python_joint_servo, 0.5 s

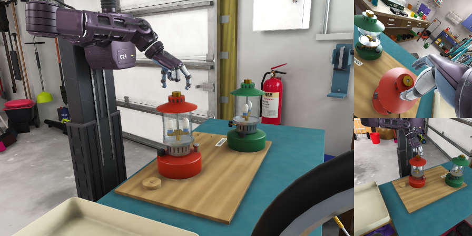R joints 106 69 -111 132 58 -57 73, 443 -178 1132, -1 17 -99, 100 7 0, 70, tips 12 -2 104, 20 81 105, 5 81 105, -8 33 56, -18 32 50. Torso joints 804. Base. Camera 870 -968 1281, -46 84 -28, 88 47 -4
arm.servo_j([1.841, 1.204, -1.929, 2.309, 1.019, -0.999, 1.273])
arm.gripper.move(0.070)
arm.move_thumb(0.012, -0.002, 0.104)
arm.move_index(0.020, 0.081, 0.105)
arm.move_middle(0.005, 0.081, 0.105)
arm.move_ring(-0.008, 0.033, 0.056)
arm.move_little(-0.018, 0.032, 0.050)
torso.move(0.804)
base.move(0.000, 0.000, 0.000)

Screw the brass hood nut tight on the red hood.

arm.servo_j([1.838, 1.487, -1.875, 2.214, 1.259, -0.811, 1.118])
arm.move_index(0.020, 0.080, 0.105)
arm.move_little(-0.017, 0.032, 0.050)
